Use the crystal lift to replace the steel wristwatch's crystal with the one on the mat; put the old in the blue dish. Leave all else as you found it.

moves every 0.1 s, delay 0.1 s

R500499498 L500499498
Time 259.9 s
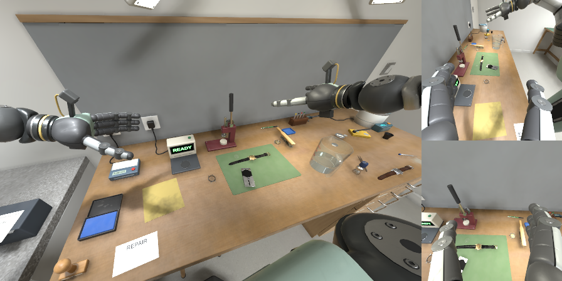C539 R575548373474541587594489533127t500425645i523574647m500574647r477574647e636528248 L446555327590534526527501404126t500576645i523426647m500426647r477426647e365567245 E478539

E490501
E468504
E444507
E435509
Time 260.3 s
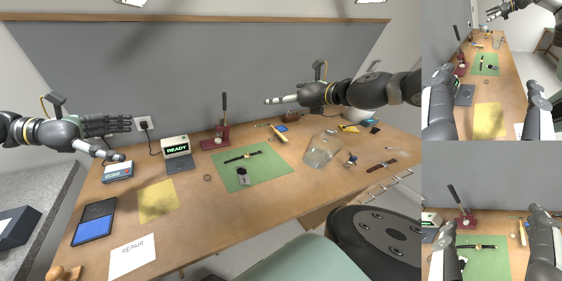C540 R565547378467541585591489540127t500425645i523574647m500574647r477574647e635528258 L439555323588534532534501406126t500576645i523426647m500426647r477426647e364567235 E473540

E449507
R500499499
hold
hold
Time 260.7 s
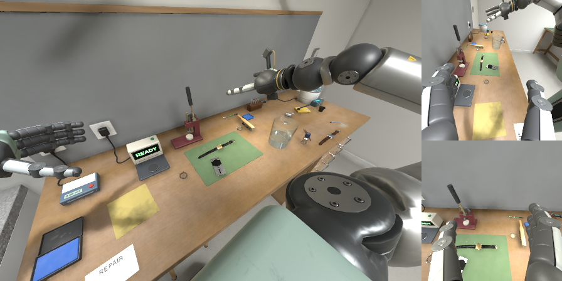C541 R533547389450541577581489558127t500425645i523574647m500574647r477574647e626528286 L421554309580534550553501415126t500576645i523426647m500426647r477426647e366566207 E461541

hold
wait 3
R500496498 L500497499
R500491498e500492502 L500491499e500492501
R500484499e500483502 L500484499e500484500
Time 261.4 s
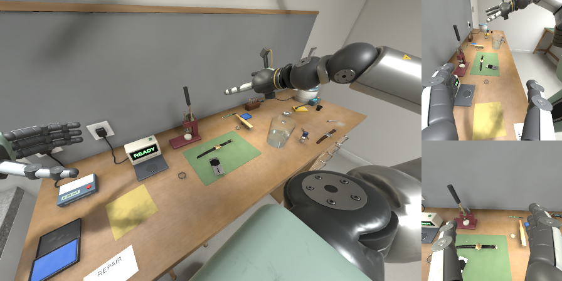C542 R532546389450541576580489559127t500425645i523574647m500574647r477574647e626528287 L420554308580534550553501415126t500576645i523426647m500426647r477426647e366566206 E461541

R500478498e499479502 L500478498e500479500
R500474498e499479502 L500475498e500478502
R500476498e499480502 L500477498e500479502
R500480499e500481502 L500480499e500481501
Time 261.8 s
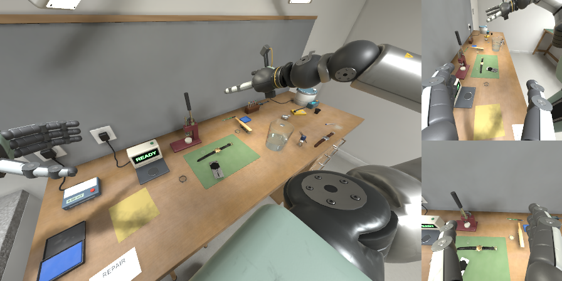C541 R532545389450541576580489558127t500425645i523574647m500574647r477574647e625527287 L420552308579534550553501415126t500576645i523426647m500426647r477426647e366565207 E461541

R500480499e500482502 L500481499e500481501
R501482499e500482502 L501482498e500482500
R501480498e500480501 L501480498e500481500
R500479498e500480501 L500480498e500480501
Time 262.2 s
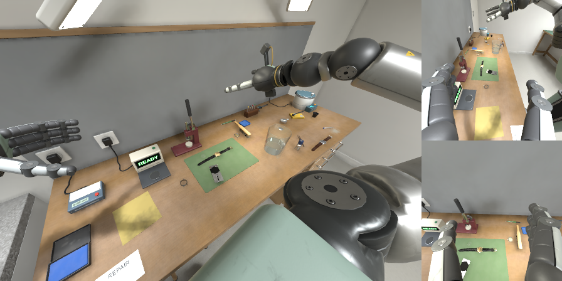C542 R532545389450541576580489559127t500425645i523574647m500574647r477574647e626527287 L420552308580534550553501415126t500576645i523426647m500426647r477426647e366565207 E461541

R500480498e500480502 L500480498e500480501
R500480499e500480502 L500480499e500480501
R500481499e500481502 L500482499e500481500
R500487498e500483501 L500487498e500485499
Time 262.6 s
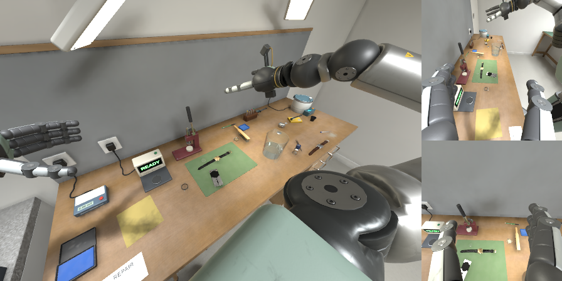C541 R532545389450541576580489559127t500425645i523574647m500574647r477574647e626526287 L420553308580534550553501415126t500576645i523426647m500426647r477426647e366565207 E461541

R500493498 Le500491498
hold
hold
L500498499
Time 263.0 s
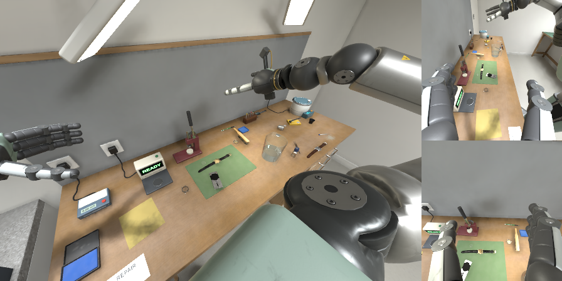C541 R532547389450541576580489559127t500425645i523574647m500574647r477574647e626528287 L420554308580534550553501415126t500576645i523426647m500426647r477426647e366566206 E461541

hold
hold
Li500495498r500495498
Li500487494r500487494
Li500481490r500481490
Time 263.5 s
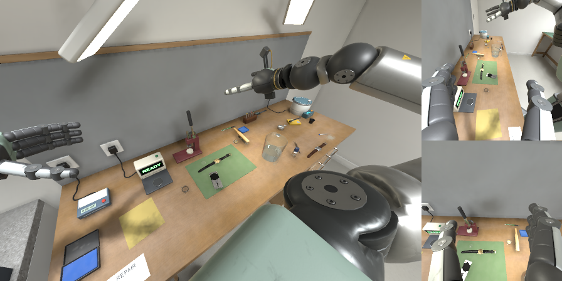C542 R532547389450541576580489559127t500425645i523574647m500574647r477574647e626528287 L420554308580534550553501415126t500576645i523425646m500426647r477425646e366566206 E461541

Li500485491r500485491
Li500487491r500487491
Li500489491r500489491
hold
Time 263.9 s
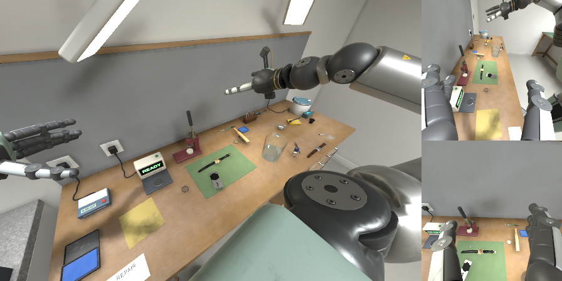C542 R532547389450541576580489559127t500425645i523574647m500574647r477574647e626528287 L420554308580534550553501415126t500576645i523406636m500426647r477406636e366566206 E461541

Li500495496r500495496
hold
Ri500505498r500505498
Ri500514493r500514493
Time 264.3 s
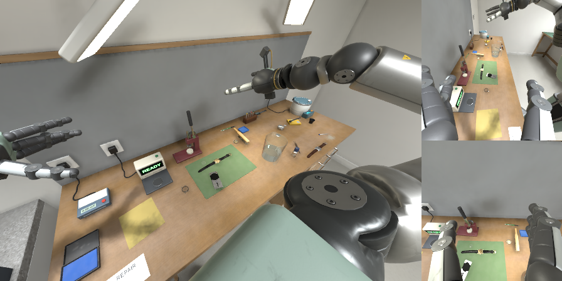C542 R532547389450541576580489559127t500425645i523574647m500574647r477574647e626528287 L420554308580534550553501415126t500576645i523397629m500426647r477397629e366566206 E461541

Ri500523487r500523487
hold
Ri500513491r500513491
Ri500509493r500509493
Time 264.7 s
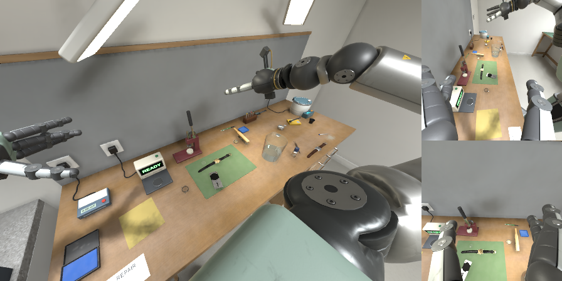C542 R532547389450541576580489559127t500425645i523594636m500574647r477594636e626528287 L420554308580534550553501415126t500576645i523397629m500426647r477397629e366566206 E461541

hold
Ri500503497r500503497
hold
B499498500
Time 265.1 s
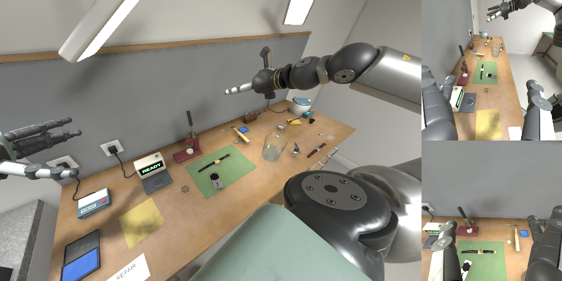C542 R532547389450541576580489559127t500424645i523602630m500574647r477602630e626528287 L420554308580534550553501415126t500576645i523397629m500426647r477397629e366566206 E461541

B497494501
B495490502
B494485502
B492481503
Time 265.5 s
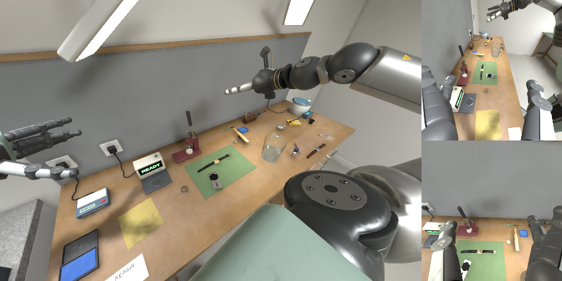C541 R532547389450541576580489558127t500424645i523602629m500574647r477602629e627528287 L420554308580534550553501415126t500576645i523397629m500426647r477397629e367566206 E461541

B490477504
B488474504
B486469504
B484466505
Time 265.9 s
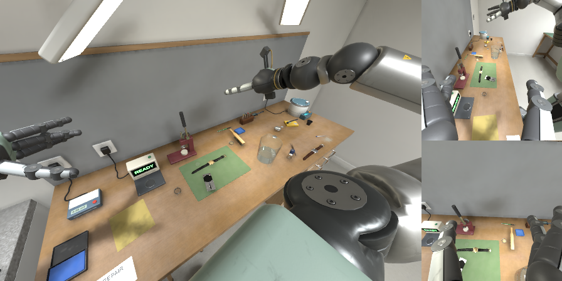C541 R532547389450541576580489558127t500424645i523602629m500574647r477602629e626528286 L420554308580534550553501415126t500576645i523397629m500426647r477397629e367566206 E461541

B483462506
B482459506
B480455507
B479452507
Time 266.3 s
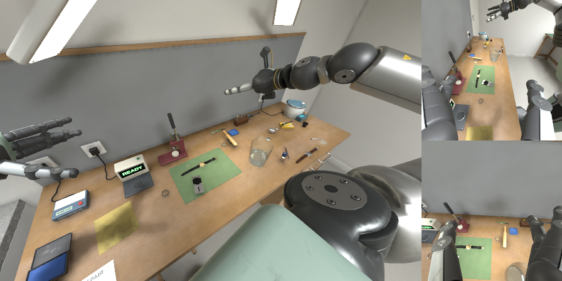C541 R532547389450541576580489558127t500424645i523602629m500574647r477602629e626528287 L420554308580534550553501415126t500576645i523397629m500426647r477397629e366566206 E461541

B478450508
R502500499 B477448508
B475444509
B474441509
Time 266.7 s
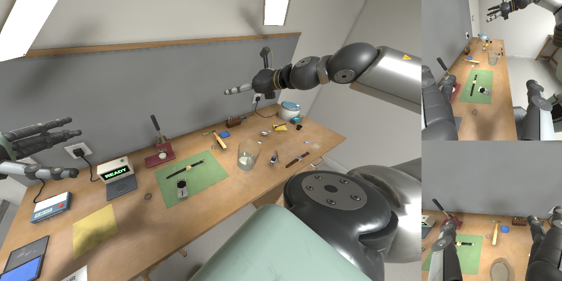C542 R532547389450541576580489559127t500424645i523602629m500574647r477602629e626528286 L420554308580534550553501415126t500576645i523397629m500426647r477397629e366566206 E461541

B473440509
B473439509
B472436509
B472436510
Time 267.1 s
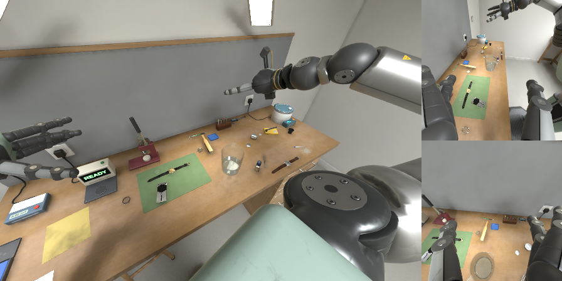C541 R532547389450541576580489558127t500424645i523602629m500574647r477602629e626528287 L420554308580534550553501415126t500576645i523397629m500426647r477397629e366566206 E461541

B470434510
B470434510
B471433510
B470432511
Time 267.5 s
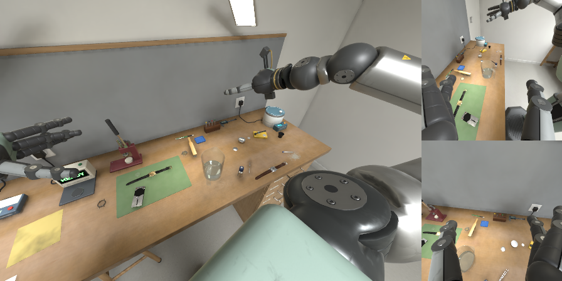C542 R532547389450541576580489559127t500424645i523602629m500574647r477602629e629528288 L420554308580534550553501415126t500576645i523397629m500426647r477397629e370566206 E461541

B470431511
B470432510
B471434510
B471435510
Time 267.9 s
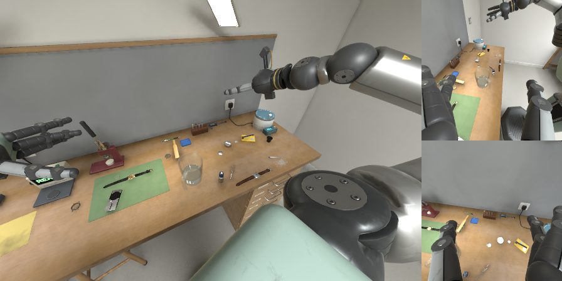C541 R532547389450541576580489559127t500424645i523602629m500574647r477602629e626528287 L420554308580534550553501415126t500576645i523397629m500426647r477397629e366566206 E461541

B471434510
B472437509
B473439509
B473440509
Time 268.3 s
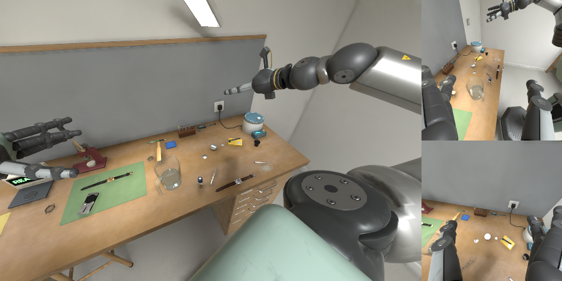C541 R532547389450541576580489559127t500424645i523602629m500574647r477602629e625528287 L420554308579534550553501415126t500576645i523397629m500426647r477397629e366566206 E461541

B474441509
B475443509
B476446508
B477450508
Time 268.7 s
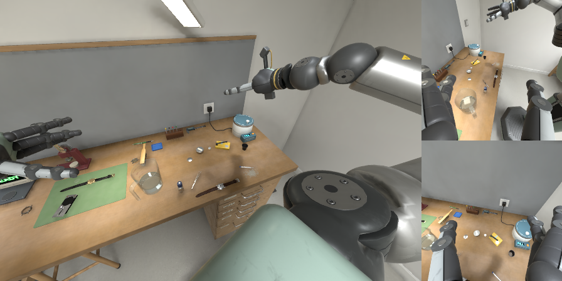C541 R532547389450541576580489559127t500424645i523602629m500574647r477602629e625528287 L420554308579534550553501415126t500576645i523397629m500426647r477397629e366566206 E461541

B479452507
B480455507
B481458506
B483462506
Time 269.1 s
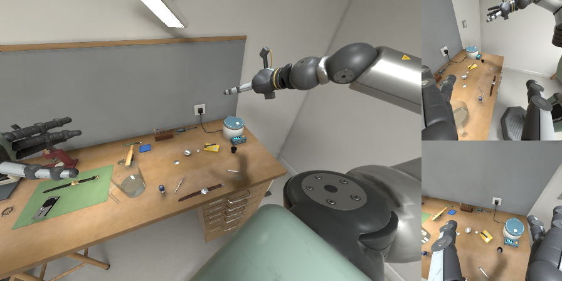C541 R531547389450541576580489559127t500424645i523602629m500574647r477602629e625528287 L420554308580534550553501415126t500576645i523397629m500426647r477397629e366566206 E461541

B485466505
B487469505
B488473504
B490477504
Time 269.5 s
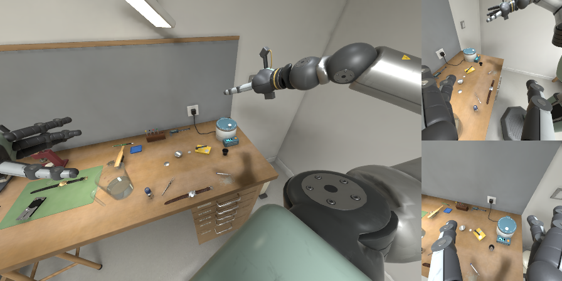C542 R531547389450541576580490559127t500424645i523602629m500574647r477602629e625528287 L420554308579534550553501415126t500576645i523397629m500426647r477397629e365566206 E461541

B491482503
B493485502
B495489501
B498494501
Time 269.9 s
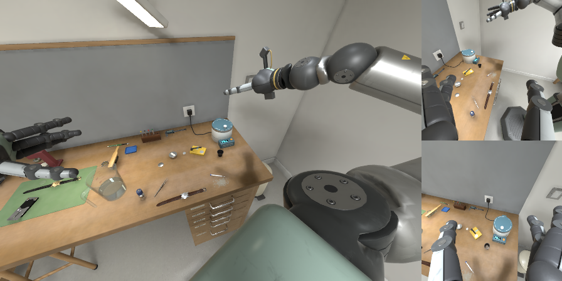C542 R531547389450541576580490559127t500424645i523602629m500574647r477602629e626528287 L420554308579534550553501415126t500576645i523397629m500426647r477397629e366566206 E461541

hold
hold
hold
hold
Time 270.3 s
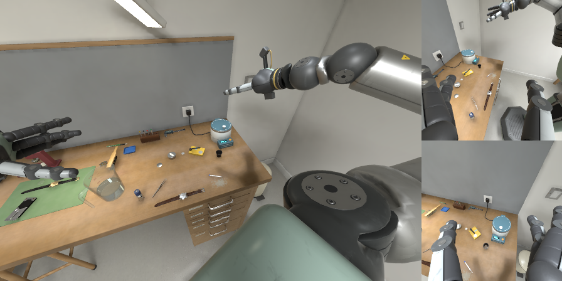C542 R531547389450541576580489559127t500424645i523602629m500574647r477602629e625528287 L420554308580534550553501415126t500576645i523397629m500426647r477397629e366566206 E461541

hold
hold
hold
hold
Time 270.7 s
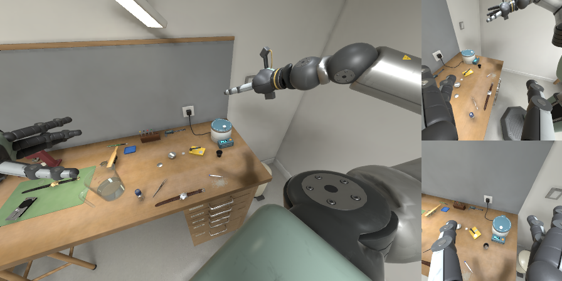C541 R532547389450541576580489559127t500424645i523602629m500574647r477602629e626528286 L420554308579534550553501415126t500576645i523397629m500426647r477397629e366566206 E461541

hold
R496501497499499501500t500504500m500496500 L500505500502499501500t500496500m500504500
R493505497497498503500t500507500m500493500 L500511503503498501500t500493500m500508500
R489508497495497505500t500510500m500491500 L499518506504497501500t500490500m500510500
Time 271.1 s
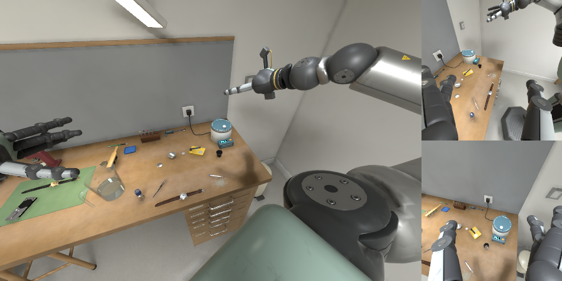C542 R531547389450541576580490559127t500425645i523602629m500573647r477602629e626528287 L420554308579534551553501415126t500575645i523397629m500426647r477397629e366567206 E461541

R484511496493496506500t500510500m500490500 L499524509506497502500t500490500m500510500
R477514494491495508500t500509500m500490500 L500531512508496503500t500491500m500510500
R471516493488493509500t500508499m500490499 L502536513509494504500t500492500m500510500
R464518490486491509500t500506499m500489499 L504541512511492504500t500494500m500511500
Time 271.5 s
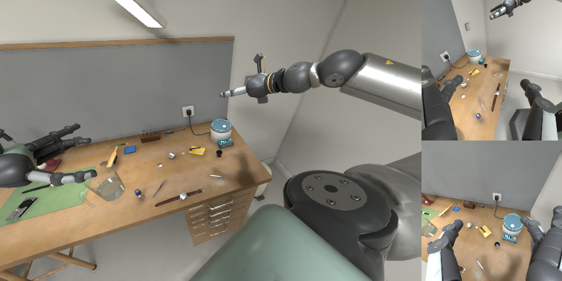C541 R523552388441544568577504564105t500437646i523602629m500560647r477602629e625530292 L420566313575532558557511419105t500563646i523397629m500440647r477397629e367574203 E461541

R458518487485490509500t500506500m500489500 L506541512512492504500t500494499m500511500
R455517484484490509500t500507500m500489500 L508539510512491504500t500493499m500511500
R455516483484490507500t500508500m500489500 L510535508511491503500t500493499m500511500
R455514481485489505500t500509500m500489500 L511531506511490503500t500492500m500511500e513524483
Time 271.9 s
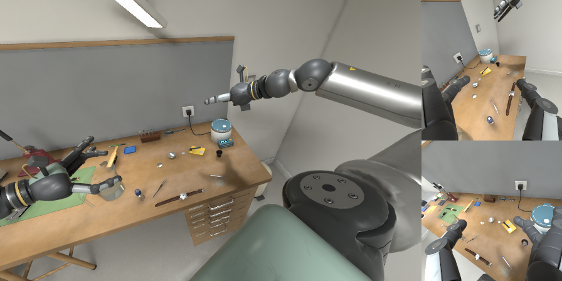C542 R505561382426548548565530570085t500444645i523602629m500547647r477602629e621534305 L422584319566525571565528430084t500555645i523397629m500454647r477397629e372587195 E461541

R455512479485489504500t500509499m500489500 L511527505510490502500t500491500m500505500
R455512477485489502500t500509499m500488500 L510524503509489502500t500491500m500505500
R454512476486489500500t500509500m500488500 L511521502509489502500t500491500
R455511474486489498500t500509500m500495500 L510517500509488501500t500491500
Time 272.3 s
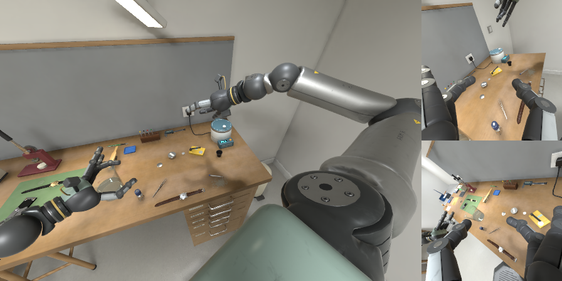C542 R485567373417552523551550570062t500454645i523602629m500533647r477602629e611543324 L427596322553516583574540445066t500546645i523397629m500463647r477397629e378597188 E461541

R457510473486489496500t500510500m500496500e453527543 L508514499508487500500t500498500m500507499
R457510470487490494500t500511500e447524539 L507512498506486499500t500487498i500503502m500524494r500503502
R458511469488490492500t500511500m500498500e443518535 L505510497505485499500t500498500i500501500m500499500r500501500
R460513468488491490500t500504499i500499501m500492498r500499501 L503509496504483498500t500498500i500499499r500499499
